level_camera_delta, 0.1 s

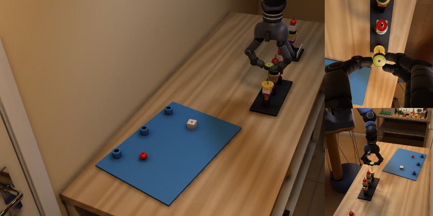R 306 723 1207, 0 100 0, 88 0 -47, 25, tips 0 -26 158, 15 23 160, -15 20 160. Base. Camera 897, -5 58 81, 100 8 0

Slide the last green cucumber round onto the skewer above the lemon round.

R500525500500500500497t500501500i500498499m500500500 B500500500
